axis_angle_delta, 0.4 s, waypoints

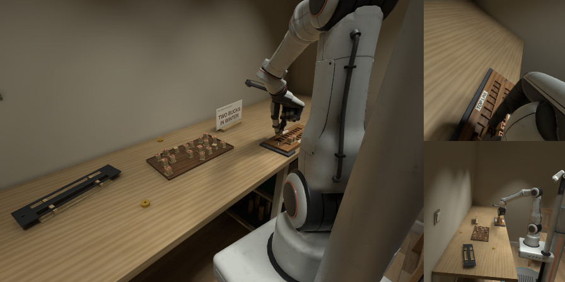R 462 -358 881, 0 -2 -100, 14 -99 2, 2, tips 22 50 176, 22 83 178, 9 63 89, -14 61 80, -31 59 72. Base. Camera -101 355 1264, 75 -48 -46, -54 -84 -2

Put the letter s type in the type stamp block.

position: 0.1 0.0 -2.0; rotation: 0.25 -0.83 0.49 2.8; gripper: 0.0; thumb: 0.1 1.2 -0.3; index: 0.2 -1.3 -0.4; middle: 0.0 0.1 0.0; ring: 0.0 0.0 0.0; little: 0.1 0.0 0.0
base: 0.0 0.0 0.0
